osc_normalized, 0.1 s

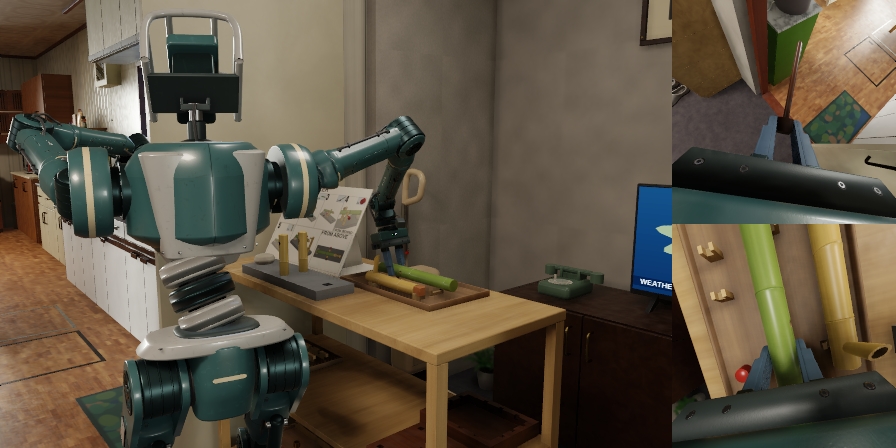R 230 -601 40, -27 -8 -96, -19 98 -2, 32. L 561 179 250, 38 51 -77, 79 -61 -2, 20. Base. Camera -1180 229 433, 90 -41 -15, -41 -91 -1

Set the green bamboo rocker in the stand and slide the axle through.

[0.010, 0.038, 0.122, 0.010, 0.001, 0.066, 0.99, -0.008, -0.059, 0.003, -0.003, 0.010, -0.072, 1.00, 0.000, 0.000, 0.000]
